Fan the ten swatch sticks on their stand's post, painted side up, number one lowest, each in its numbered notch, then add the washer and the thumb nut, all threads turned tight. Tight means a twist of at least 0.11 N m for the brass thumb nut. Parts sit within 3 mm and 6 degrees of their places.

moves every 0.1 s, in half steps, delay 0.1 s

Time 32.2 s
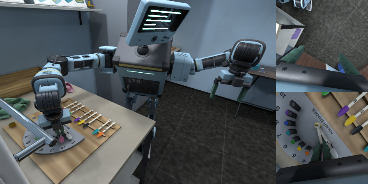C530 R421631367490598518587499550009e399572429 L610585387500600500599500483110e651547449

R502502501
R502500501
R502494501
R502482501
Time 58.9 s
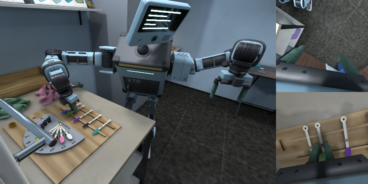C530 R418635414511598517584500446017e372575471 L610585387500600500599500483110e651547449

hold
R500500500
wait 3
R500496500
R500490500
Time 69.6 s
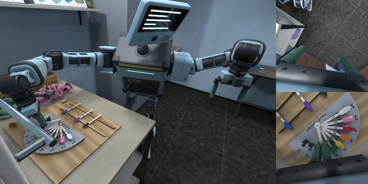C530 R401623372518598511550501414007e386569443 L610585387500600500599500483110e651547449

R499506498500502500500
R500506500
R500508500
R500510500
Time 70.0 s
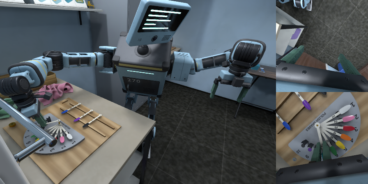C530 R401624372518598511550501413007e386570443 L610585387500600500599500483110e651547449

R500512500
R500514500
R500514500
R500514500
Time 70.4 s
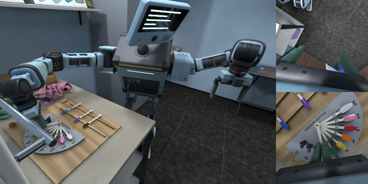C530 R401627372518598511550501413007e386571443 L610585387500600500599500483110e651547449

R500512500
R500508500
hold
hold
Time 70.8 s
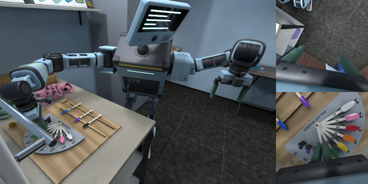C530 R401629372518598511550501413007e386572443 L610585387500600500599500483110e651547449

R500500500500500500510
R500500500500500500506
hold
hold
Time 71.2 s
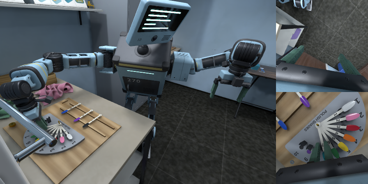C530 R401629372518598511550501413013e386572444 L610585387500600500599500483110e651547449

hold
R500496500
R500490500
R500476500
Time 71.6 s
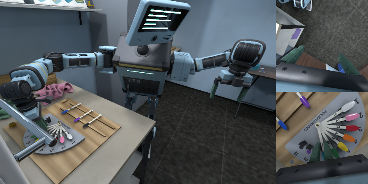C530 R401628372518598511550501413013e386572443 L610585387500600500599500483110e651547449

R502466506
R505470524500494500500e488480522
R509480547500486500509
R516490579500476500500
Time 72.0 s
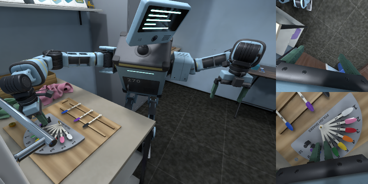C530 R402622375518598511553500415013e385569445 L610585387500600500599500483110e651547449

R521498604500468500500
R523500618502464499500
R524502622501464498500
R523514616501464498500e472510585 Le501500502
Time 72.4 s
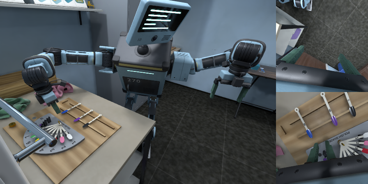C530 R406621398514598515571500430022e376570462 L610585387500600500599500483110e651547449

R520526607502468499500
R515532577502476499500
R509536547502486499500
R504528520502494499500
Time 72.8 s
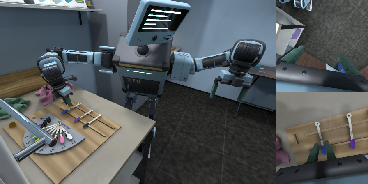C530 R410627418511598517584500446022e371573478 L610585387500600500599500483110e651547449

R502516506
hold
R500502500
hold
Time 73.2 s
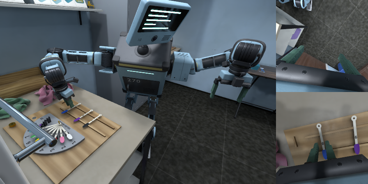C530 R410630419511598518585500447022e371575479 L610585387500600500599500483110e651547449

hold
R500504500
R501508498
R501516498
R501522498498502501495
R500520500
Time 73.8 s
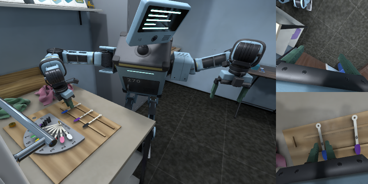C530 R410632419511598518585500447022e371575479 L610585387500600500599500483110e651547449

R501512502
R500504500
hold
R500500500500500500483
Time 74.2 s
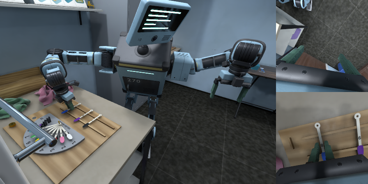C530 R411635419511598517584500446017e371576479 L610585387500600500599500483110e651547449

hold
hold
hold
hold
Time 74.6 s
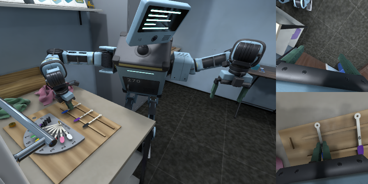C530 R411635419511598517584500446007e371576479 L610585387500600500599500483110e651547449

hold
R500496500
R500488500
R499470498
R498454494500502500500
R493446477500512500500
